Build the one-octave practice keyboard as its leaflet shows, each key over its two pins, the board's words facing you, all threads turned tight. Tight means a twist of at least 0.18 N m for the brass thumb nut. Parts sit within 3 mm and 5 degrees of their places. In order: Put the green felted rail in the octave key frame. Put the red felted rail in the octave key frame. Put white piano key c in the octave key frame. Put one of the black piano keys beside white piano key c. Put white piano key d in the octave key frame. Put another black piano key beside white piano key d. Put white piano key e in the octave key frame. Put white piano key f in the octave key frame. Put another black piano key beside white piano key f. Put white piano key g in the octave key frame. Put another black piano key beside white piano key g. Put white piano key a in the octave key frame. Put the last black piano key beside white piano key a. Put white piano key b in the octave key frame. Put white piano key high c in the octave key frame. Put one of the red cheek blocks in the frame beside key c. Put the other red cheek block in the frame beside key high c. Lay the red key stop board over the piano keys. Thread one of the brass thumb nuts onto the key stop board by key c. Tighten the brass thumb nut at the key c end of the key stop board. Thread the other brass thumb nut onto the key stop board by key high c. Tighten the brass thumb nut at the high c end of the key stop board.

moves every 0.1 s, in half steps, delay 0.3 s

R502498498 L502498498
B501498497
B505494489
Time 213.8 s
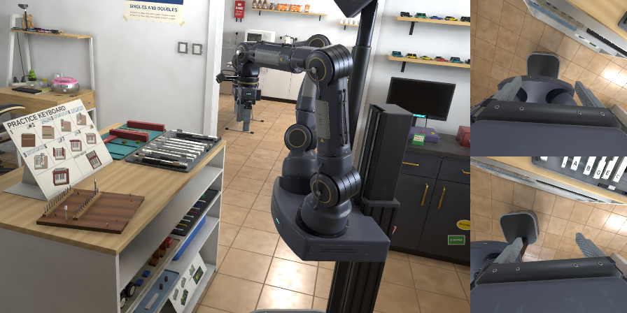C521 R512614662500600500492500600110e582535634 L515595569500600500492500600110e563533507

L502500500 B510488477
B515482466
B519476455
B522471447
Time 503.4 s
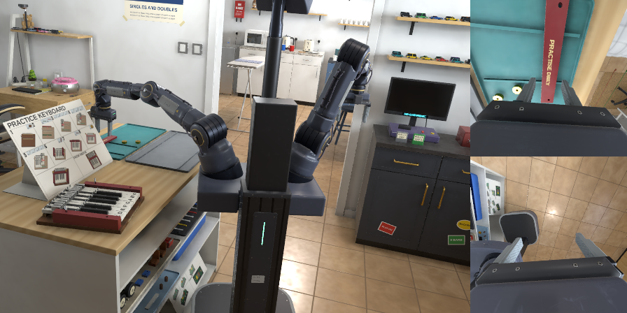C521 R638613680500600500600500505110e608535611 L353661716495599509404492527052e423596669

hold
L502514500
L504528499498500498500
L502534500
L500532502
L500526502
L502524500
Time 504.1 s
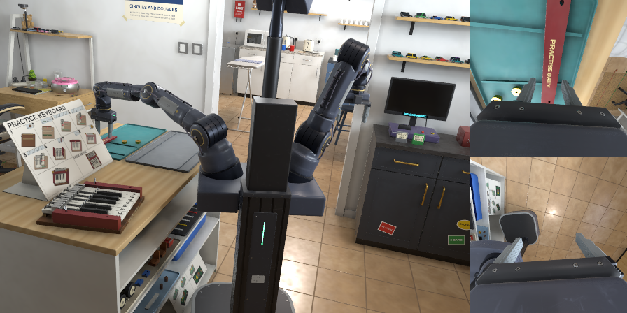C521 R638613680500600500600500505110e608535611 L354665716496600508404494527052e422600670

L502512498
hold
hold
L500498500500500500460
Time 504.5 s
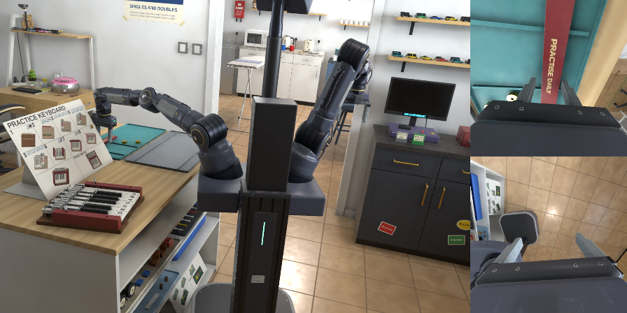C521 R638613680500600500600500505110e608535611 L353671717496600508404494527052e421603670

L500498500500500500460
L502498498500500500460
L502496498500500500460
L502496498500500500490
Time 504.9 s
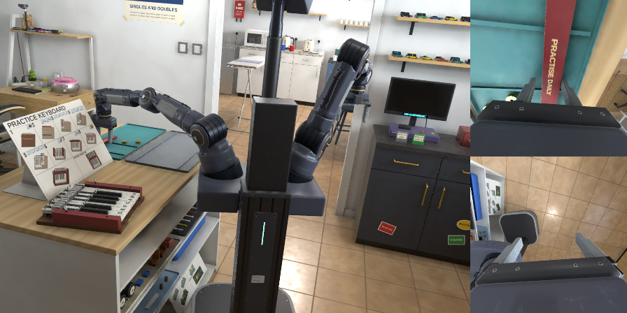C521 R638613680500600500600500505110e608535611 L353672717496600508404494527044e421605670

L502498498500500500490
L502498498500500502490
hold
hold
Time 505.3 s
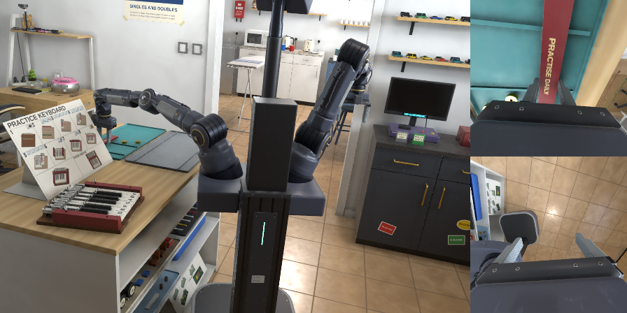C521 R638613680500600500600500505110e608535611 L353671717496600508404494527037e421605670

hold
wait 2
L502480498
L502460498
L504434497
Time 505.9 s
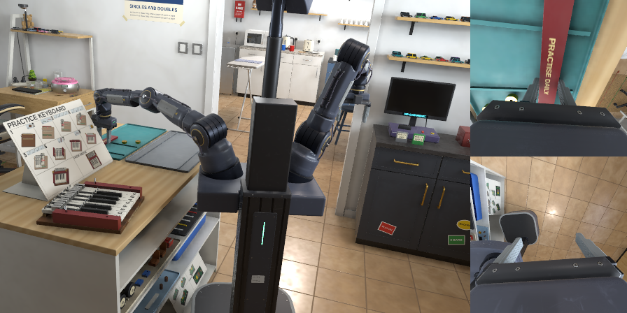C521 R638613680500600500600500505110e608535611 L353671717495600508404493527037e422603670

L510422497
L527428494500498500500
L547442489500494500500
L561452488500492500500
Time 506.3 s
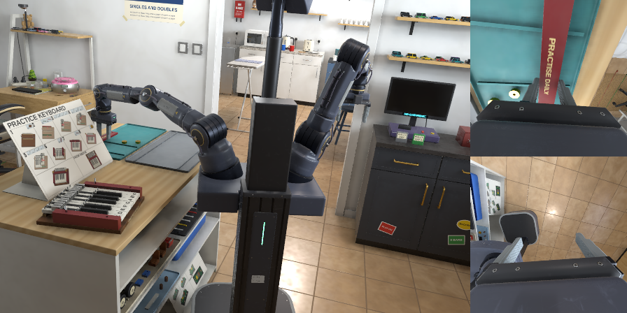C521 R638613680500600500600500505110e608535611 L354660717495600508404493527037e422597669

L578468481500492498500e574404508
L593484475498490498500e581408501
L601492460498488498500e581406485
L599496442498488498500
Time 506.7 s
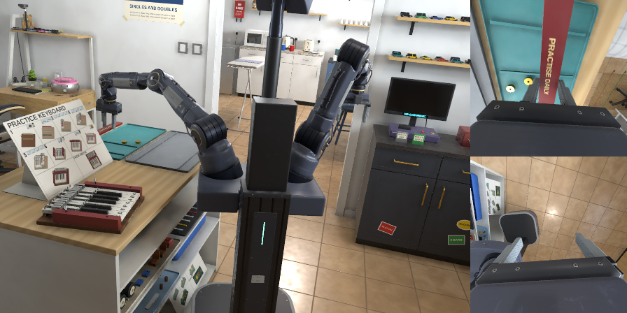C521 R638613680500600500600500505110e608535611 L364650715495599508403493523037e436576671

L590498421500490498500
L574500405500492498500
L551500390498494498500
L534500382498494498500
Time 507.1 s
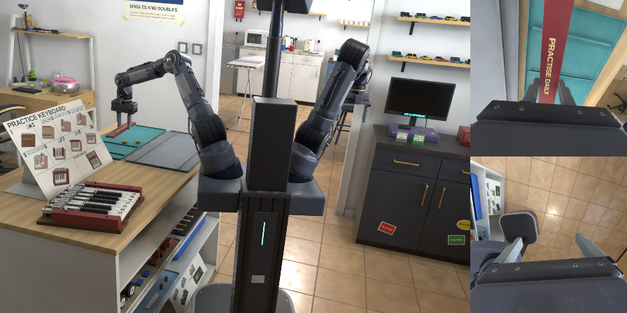C521 R639613680500600500600500505110e608535611 L387649703495600508401493514037e452556665

L519500378
L509498376
L501498379498498498500
L495498376
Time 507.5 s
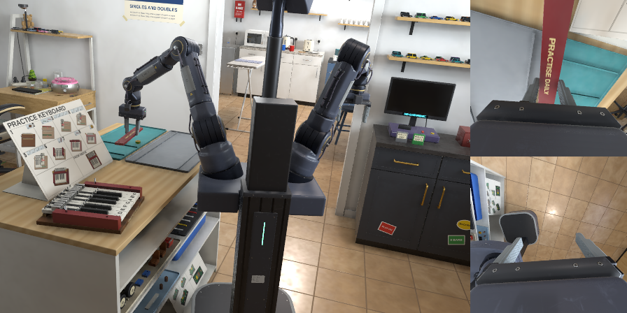C521 R639613680500600500600500505110e608535611 L395649683495600508401494510037e456544649

L491500378
L487500379
L485498379
L485498379
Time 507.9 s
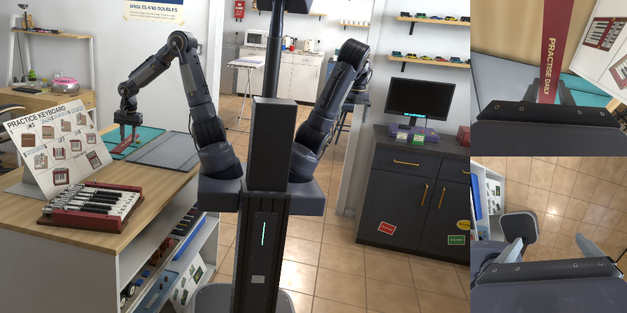C521 R639613680500600500600500505110e608535611 L396649656496600507401495510037e454539633

L487500381
L488500383
L485498379
L485498379
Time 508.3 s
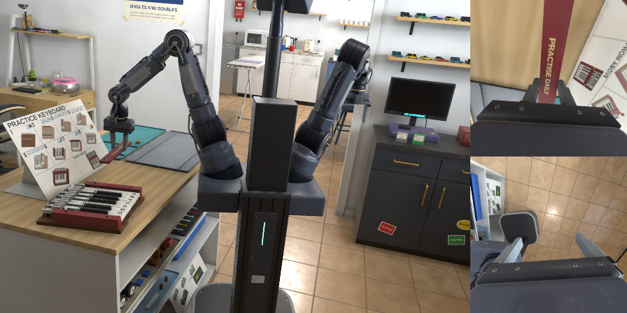C521 R639613680500600500600500505110e608535611 L393649630496600507401495510037e453538623

L486500381
L485500379
L487500381
L487500381
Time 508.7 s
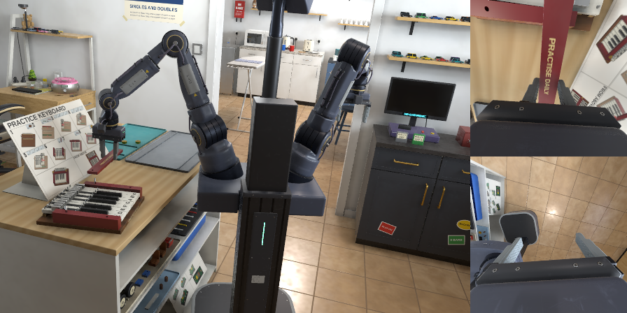C521 R639613680500600500600500505110e608535611 L390649601496600507401495509037e446542626

L488500387
L490500398
L492502414
L493504432
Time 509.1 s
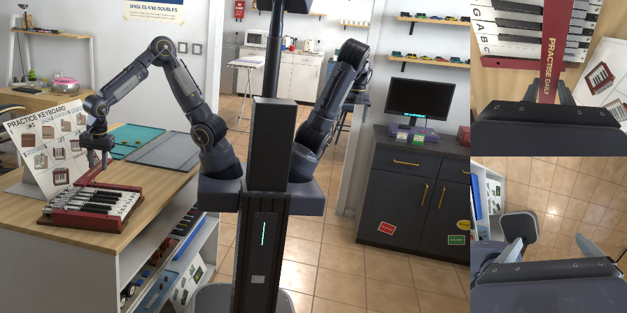C521 R638613680500600500600500505110e608535611 L387649579496600507401495509037e432551624

L496510458
L500516482
L501516496
L500512500
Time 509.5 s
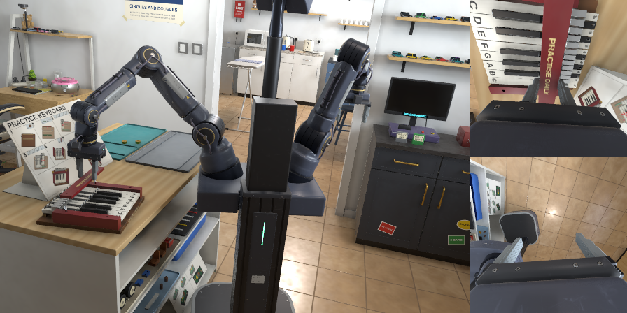C521 R638613680500600500600500505110e608535611 L386650562496600507401495510037e423558618

L502506500
L502502500
hold
hold
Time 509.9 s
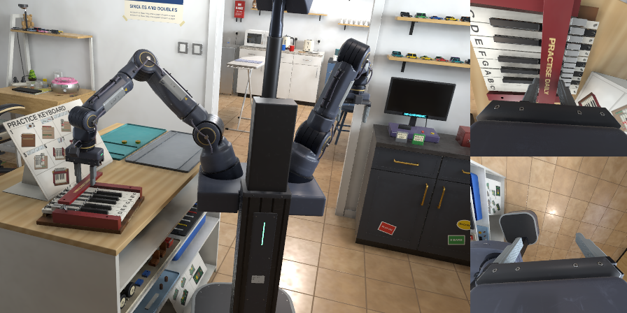C521 R638613680500600500600500505110e608535611 L386654561496600507401495510037e422560618

hold
hold
L500500502
hold
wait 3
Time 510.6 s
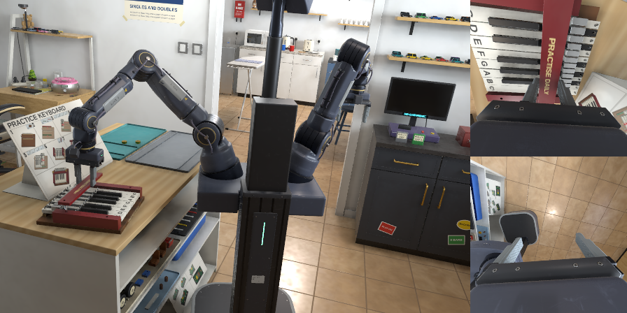C521 R638613680500600500600500505110e608535611 L385654561496600507401495509037e422560618

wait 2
L502500502
L504504501502498500500
L502508502504496499500
L502510502
L502510500
L502510500
L500494500
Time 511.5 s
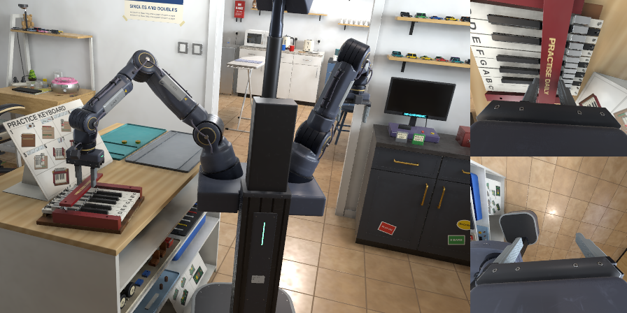C521 R638613680500600500600500505110e608535611 L386656562496600508400495508037e421561617

hold
hold
L502498500
hold
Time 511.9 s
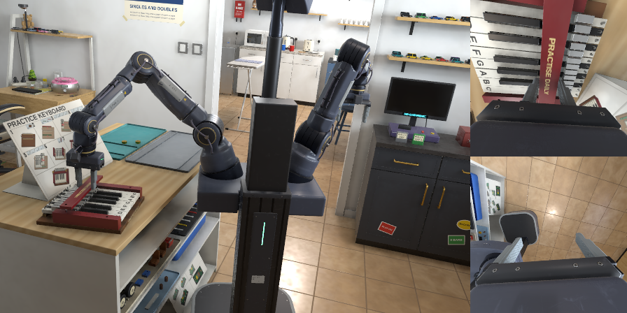C521 R638613680500600500600500505110e608535611 L386656562496600508400495508037e421561617

hold
hold
L500500500
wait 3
L502500502
L504500499
hold
hold
L502498498
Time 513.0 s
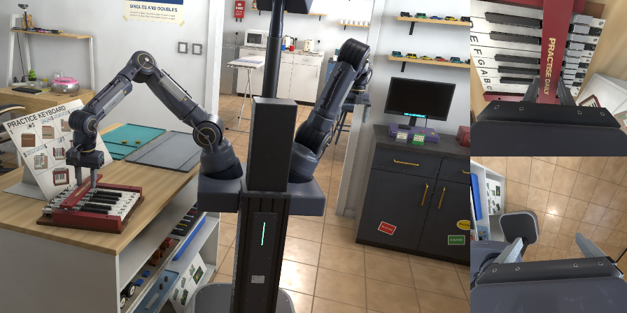C521 R638613680500600500600500505110e608535611 L386656562496600508400495508037e421561617

hold
L500498498
L498500500
hold
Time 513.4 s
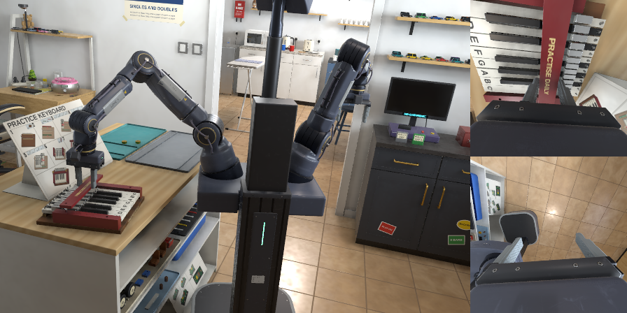C521 R638613680500600500600500505110e608535611 L386656561496600508400495508037e421561617

hold
L502498502
hold
hold
hold
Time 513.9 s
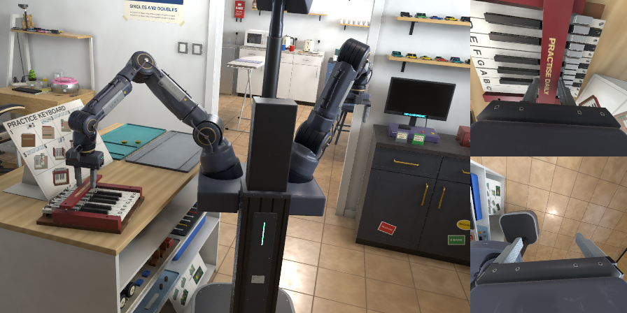C521 R638613680500600500600500505110e608535611 L386656561496600508400495508037e421561617

L502500500
L502506500
L502510500
L502510500
L502510500
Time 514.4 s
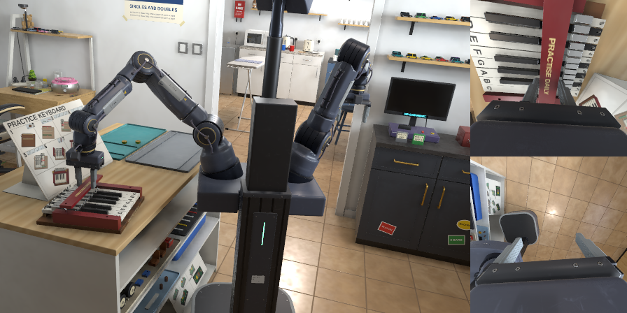C521 R638613680500600500600500505110e608535611 L386657562496600508400495508037e421561617

L502510500
L500510498
L502498500
L502492500
